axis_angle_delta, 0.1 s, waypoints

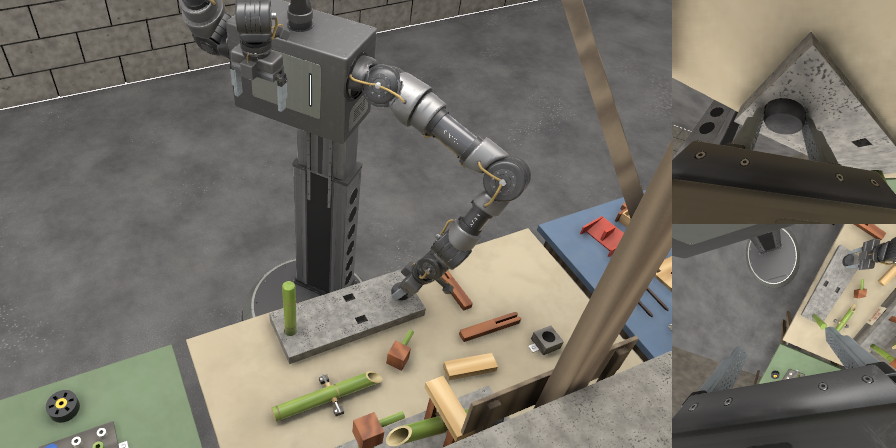R 314 43 654, 0 0 -100, 0 100 0, 110. L 217 431 54, -6 -42 -90, 99 -15 0, 53. Base. Camera 1353 770 1551, -62 -31 -72, -47 88 3

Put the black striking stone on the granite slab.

right position: 0.0 0.0 0.0
left position: 0.0 0.0 0.1; rotation: -0.11 0.11 0.99 0.5; gripper: 7.4
base: 0.0 0.0 0.0
